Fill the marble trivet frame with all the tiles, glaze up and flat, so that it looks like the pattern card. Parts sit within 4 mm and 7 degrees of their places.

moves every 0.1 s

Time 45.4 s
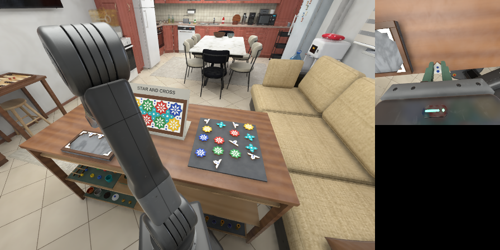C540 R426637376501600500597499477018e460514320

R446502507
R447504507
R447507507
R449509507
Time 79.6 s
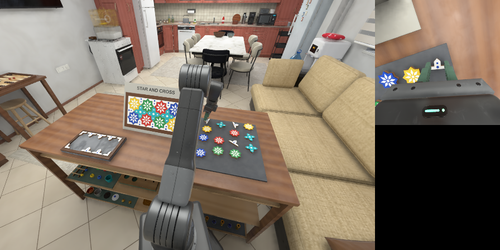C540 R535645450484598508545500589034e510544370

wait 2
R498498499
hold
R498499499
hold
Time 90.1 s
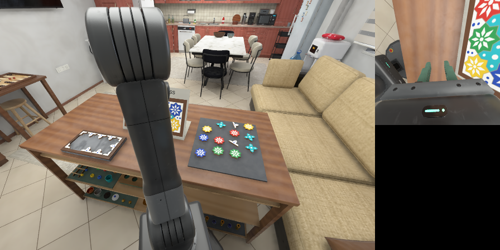C540 R471621391488599502513500599034e483508315

R551496506500498498500
R550497507500498498500
R550498508500499498500
R550499509500499498500
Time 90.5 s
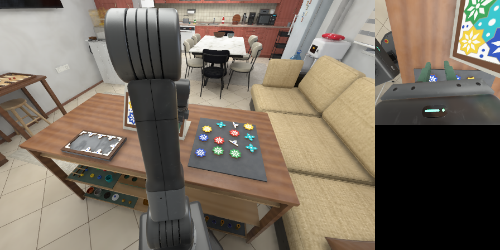C540 R493620394490599502511500599034e488509317

R550500510500498498500
R550501511500498498500
R549502513500499498500
R549503514500499498500
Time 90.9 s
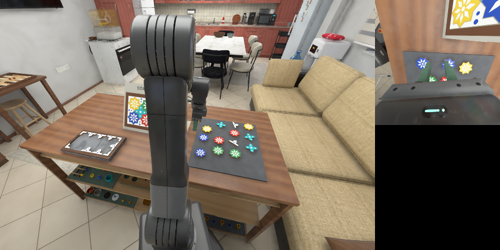C540 R515621400492600501508500600034e494511324

R548504515500498498500
R547505516500498498500
R547506517500499498500
R546507518500499498500
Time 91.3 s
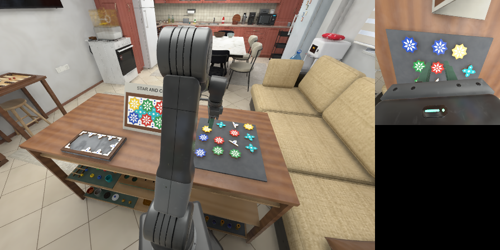C540 R536623407494600500506500600034e502516335

R545507519500498498500
R544508520
R544509522500499498500
R543510523500498498500
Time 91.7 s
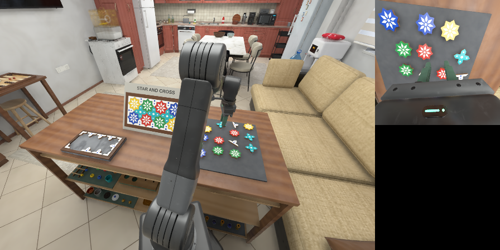C540 R556627417496600500503501600034e512524347

R542513524
R541516525501498498500
R540519526
R537521526500499498500
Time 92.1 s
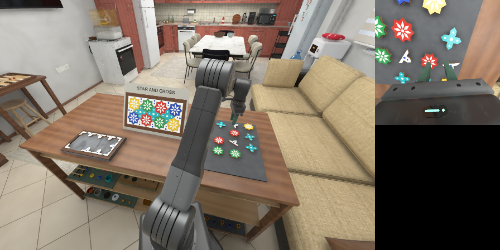C540 R575635428497600500501500600034e523537359

R532523524500498498500
R526521520
R519516515501499499500
R512511509
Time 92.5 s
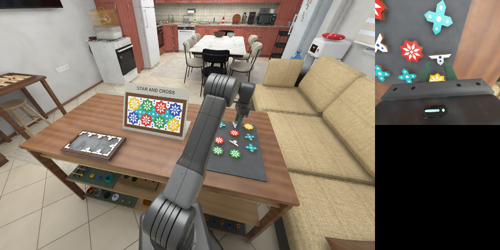C540 R585644436499600499499501600034e531552368

R505505504
hold
hold
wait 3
R497499499
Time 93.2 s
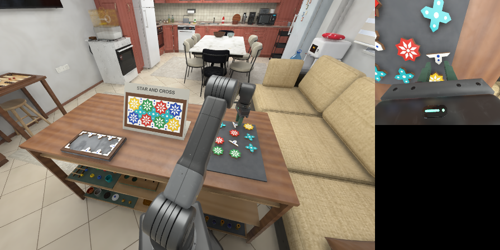C540 R586645437499600500499500600034e532554369

hold
hold
hold
R499499501500500499500
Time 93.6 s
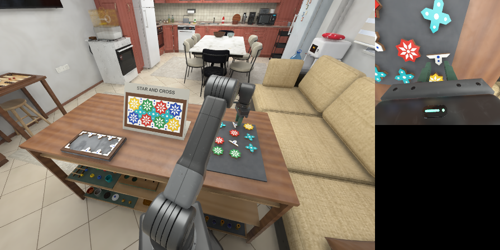C540 R586645437499600500499500600034e532553369

R499499502
hold
R499498500
hold
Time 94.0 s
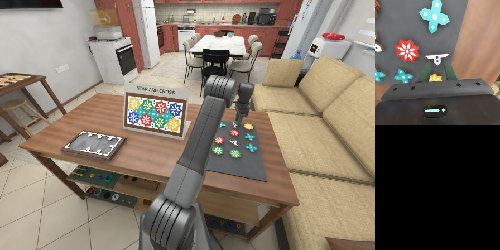C540 R585645438500600500499500600034e532554370

R499499499
R500500499
R500504499500499500500
R499509499
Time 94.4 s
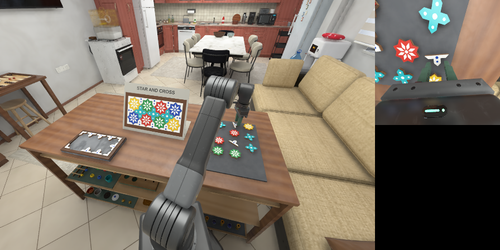C540 R585646438500600500498500600034e532554370

R499511499
R499510499
R499507499
R499504499
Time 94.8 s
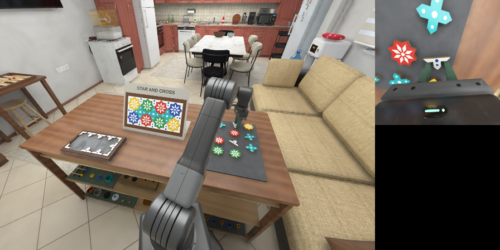C540 R585651438500600499498501600034e532556371

hold
hold
R500499499500500500475
hold
hold
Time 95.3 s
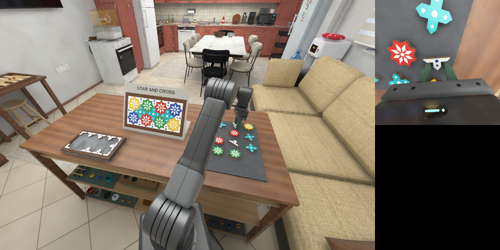C540 R585651438500600499498501600034e532556371

hold
hold
hold
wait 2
R499490499
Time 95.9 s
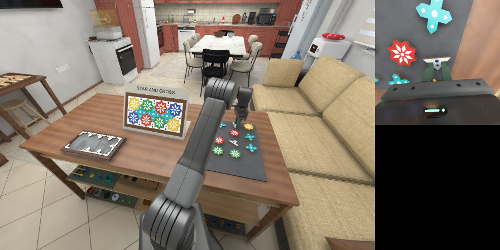C540 R585651438500600499498501600018e532556371

R498480498
R493470494
R487465489
R479465483500501500500
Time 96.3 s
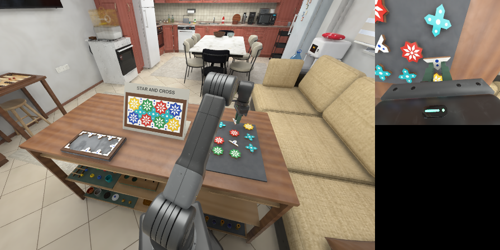C540 R582640436500600500498500600018e529549367

R472470478500502500500
R466476475
R462480474500501500500
R460482473
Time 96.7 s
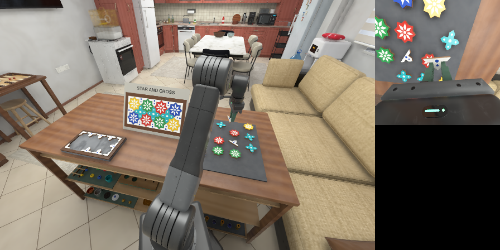C540 R568629426500600500500500600018e520533356

R458483474500501500500
R457484475500502500500
R456485476
R456486477499501501500
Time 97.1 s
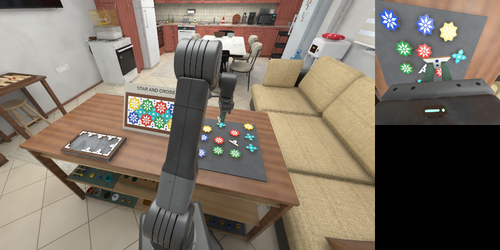C540 R550622415501600500502500600018e508521343

R455487478499501501500
R454488480500501500500
R453489481500502500500
R452490483
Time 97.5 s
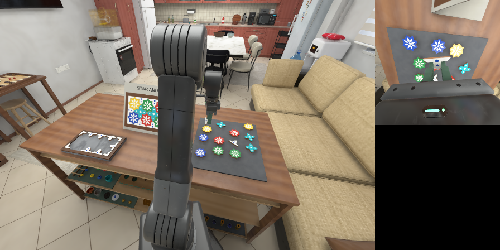C540 R530617407501600500504500600018e498514332

R452491484
R451493485500501501500
R451494487500502501500
R451495488
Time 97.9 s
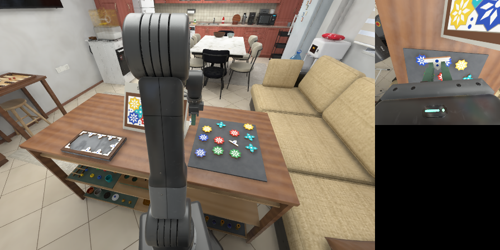C540 R508614400500600500506500600018e491510322

R450496489500501500500
R450497491500501500500
R450498492500501501500
R449499494500501501500
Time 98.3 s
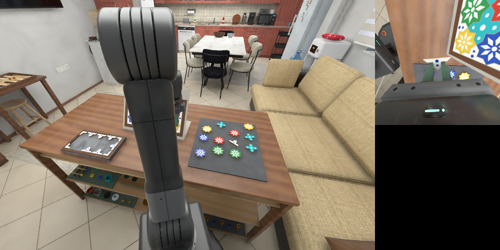C540 R486613396501600500508500600018e485508316

R449500495500502501500
R449501496
R450502497500501501500
R449503498
